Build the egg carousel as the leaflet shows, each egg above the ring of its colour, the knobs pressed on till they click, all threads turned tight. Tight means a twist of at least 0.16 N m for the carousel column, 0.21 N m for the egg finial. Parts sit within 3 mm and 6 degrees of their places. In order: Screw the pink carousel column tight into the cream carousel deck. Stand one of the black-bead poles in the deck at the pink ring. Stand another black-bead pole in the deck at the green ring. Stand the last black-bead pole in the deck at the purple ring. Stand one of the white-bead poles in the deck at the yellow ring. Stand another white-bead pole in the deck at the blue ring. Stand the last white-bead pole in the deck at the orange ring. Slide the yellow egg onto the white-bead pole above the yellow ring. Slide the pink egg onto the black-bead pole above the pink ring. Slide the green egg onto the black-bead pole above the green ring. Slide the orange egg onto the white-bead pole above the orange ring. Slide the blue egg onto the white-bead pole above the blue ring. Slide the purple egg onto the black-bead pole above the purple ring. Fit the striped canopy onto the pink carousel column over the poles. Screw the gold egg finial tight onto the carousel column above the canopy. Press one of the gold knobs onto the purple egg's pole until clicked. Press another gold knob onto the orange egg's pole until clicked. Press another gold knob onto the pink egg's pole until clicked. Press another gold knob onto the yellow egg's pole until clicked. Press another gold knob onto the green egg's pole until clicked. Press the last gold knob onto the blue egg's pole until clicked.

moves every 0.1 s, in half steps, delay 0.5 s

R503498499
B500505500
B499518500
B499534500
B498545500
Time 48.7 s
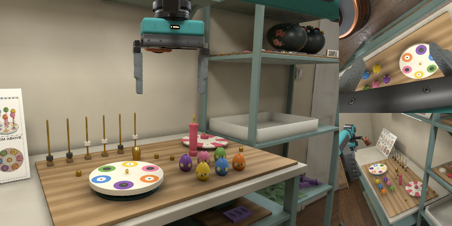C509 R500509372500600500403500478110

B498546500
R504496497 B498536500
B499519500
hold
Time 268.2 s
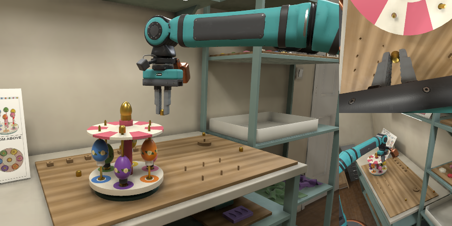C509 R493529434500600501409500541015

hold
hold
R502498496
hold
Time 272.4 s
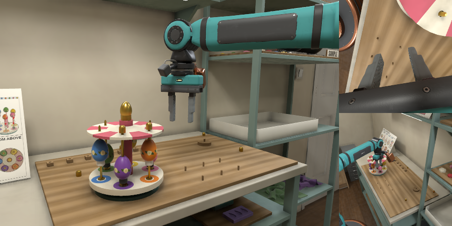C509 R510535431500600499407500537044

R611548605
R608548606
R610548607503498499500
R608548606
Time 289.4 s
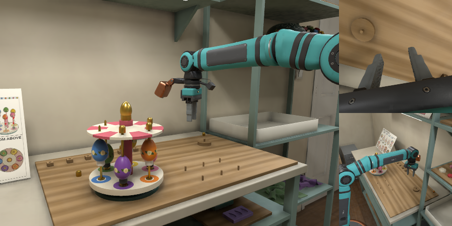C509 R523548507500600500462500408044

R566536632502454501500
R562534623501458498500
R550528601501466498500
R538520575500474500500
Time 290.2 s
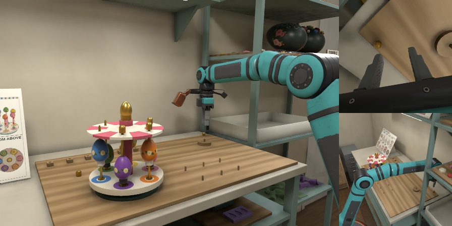C509 R544560551500600500513500401044

R493510501
R484522501501500498486
R475544501
R473558500
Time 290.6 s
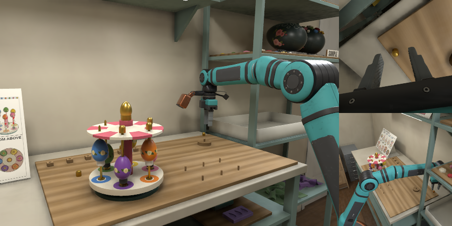C509 R547563558499600500522500402044

R480560499
R489550499
R497530496
hold
hold
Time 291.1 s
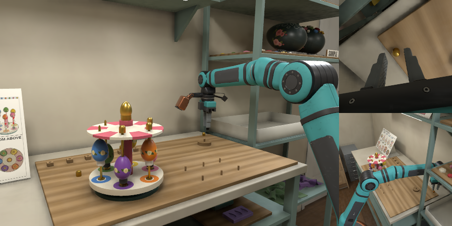C509 R545566559500600500522500402030

R503498499499500502470
R503498499
hold
hold
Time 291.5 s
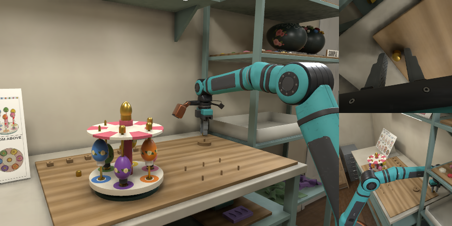C509 R542575559500600500522500402030

hold
hold
hold
hold
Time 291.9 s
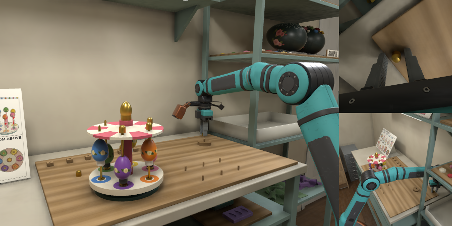C509 R542576559500600500522500402030

hold
hold
R496482489
R489466477502500501500
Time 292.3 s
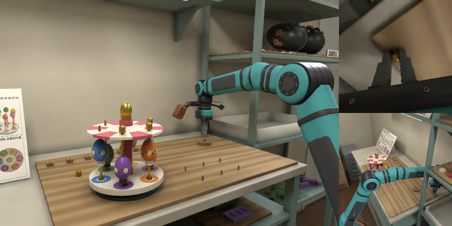C509 R542576559500600500522500402015

R470450444
R450444412
R433446384
R425446368
R422448362500500500500
R422448362
R422448362500502500500
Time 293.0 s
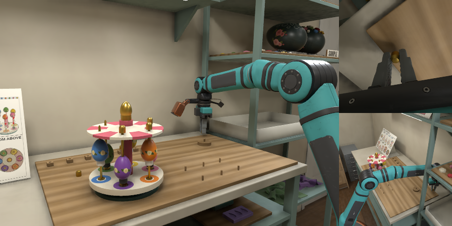C509 R539570552499600500522500402015

R422448360
R422448360
R422448360
R422448362
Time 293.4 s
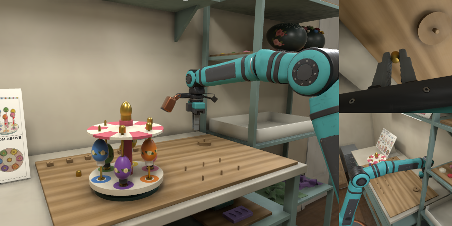C509 R528563534500600501522501402015

R422448362497502501500
R422448360
R422448360
R422448360
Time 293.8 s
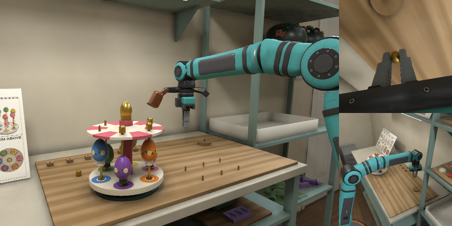C509 R515555511500600501521501402015

R422448362
R422448362
R422448360500502500500
R421448359
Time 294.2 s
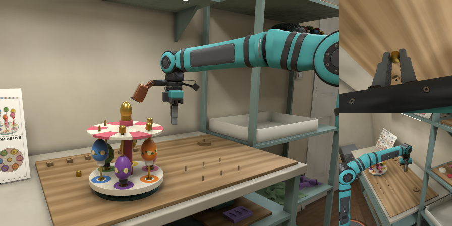C509 R502547489500600501520501402015

R422448362
R424452366
R430458376
R445476401
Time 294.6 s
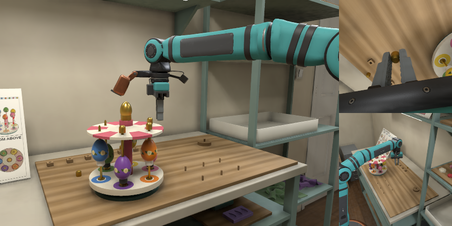C509 R489539467500600501520501402015

R462494429
R479504461
hold
hold
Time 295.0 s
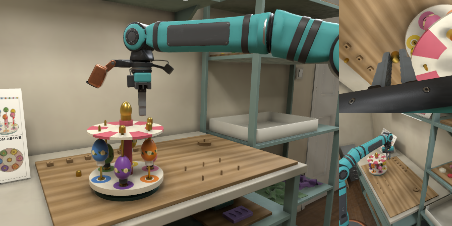C509 R476531445501600501519501402015

hold
hold
R503498499
R503500499
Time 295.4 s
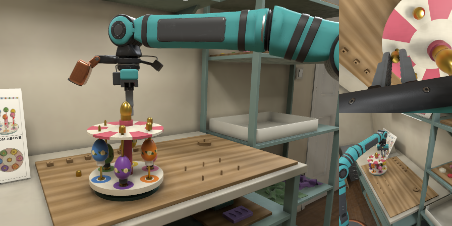C509 R470530434501600501519501402015

R503504499
R503506499
R503510499
R503510499
R503512499
R504512497
R504512497
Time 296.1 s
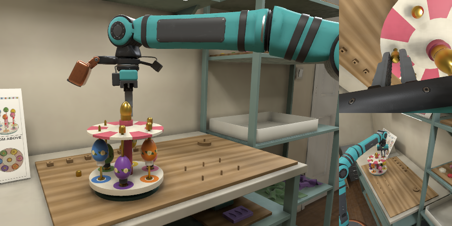C509 R470531433500600501519500402015

R504510497
R501514498
R500518500
R500522500
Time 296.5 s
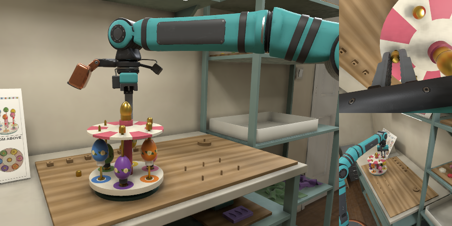C509 R470533433500600501519500402015

R500526500
R501498498500500500500
hold
hold
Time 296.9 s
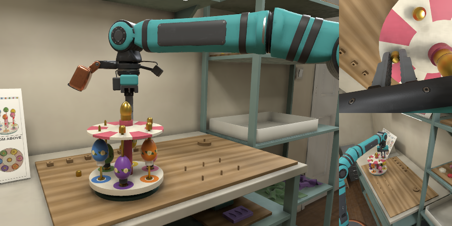C509 R470534433500600501519501402015

hold
hold
hold
R503496499500500500529
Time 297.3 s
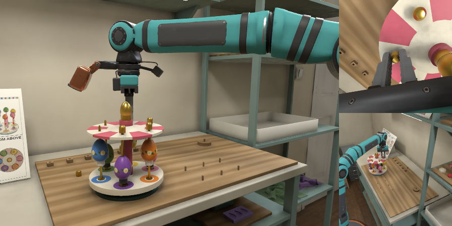C509 R470534433500600501519501402015

R503492499
R502474501
R503454504
R497444523
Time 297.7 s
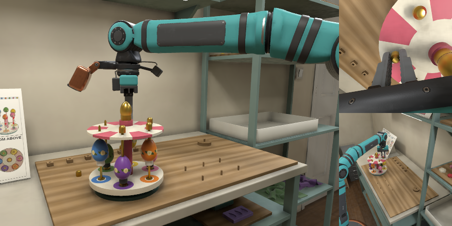C509 R470534433500600501519500402015

R491452549
R482488585
R477526612
R474562628
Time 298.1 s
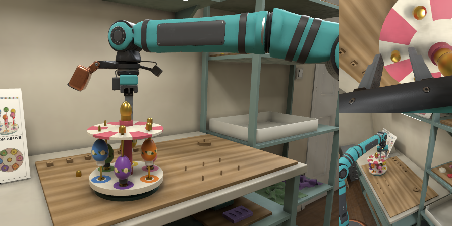C509 R470533433500600500519500402044

R473580634500498500500
R472588636
R474590637
R474590637
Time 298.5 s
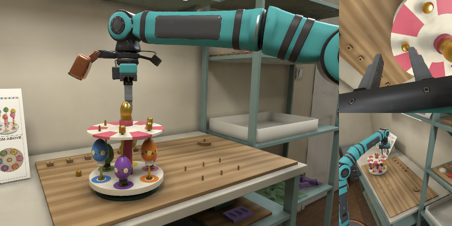C509 R468526440500600500519500402044

R473590634
R474588632
R474584623500498500500
R480568602
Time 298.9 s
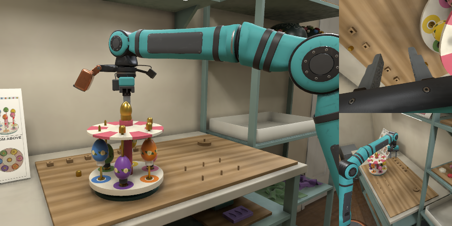C509 R463537461500600500520500402044

R486550576
R494526544
hold
hold
